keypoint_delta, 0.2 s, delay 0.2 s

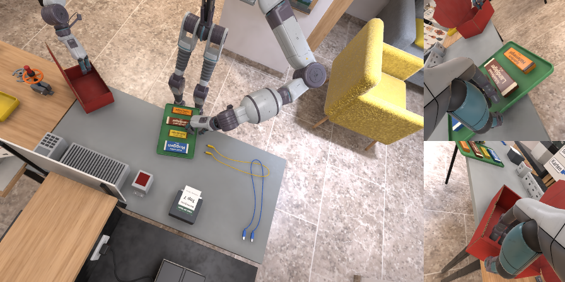R -469 1120 881, -4 100 -2, 59 0 -81, 31, tips 21 32 153, 30 84 154, 6 83 154. L 135 1154 574, -1 100 -2, 97 1 -24, 18, tips 21 -39 153, 29 -77 155, 6 -77 154. Base. Camera 1992, 17 90 41, 98 -18 0

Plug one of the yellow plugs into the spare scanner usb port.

R500500500497500504502500497t500500500i500500500m500500500 L500463500505501499496501502t500500500i500500500m500501500 B500500500
